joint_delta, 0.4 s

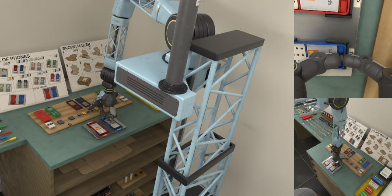R joints 18 79 7 103 55 -8 -71, 584 -105 23, 4 0 -100, 100 -2 4, 1, tips 0 -15 158, 30 117 163, 0 9 160, -30 120 161. Torso joints 848. Camera -554 894 1022, 57 -67 -49, -70 -70 13

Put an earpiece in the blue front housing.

R500500500500500500500504t500498500i500501500m500502500r500498501
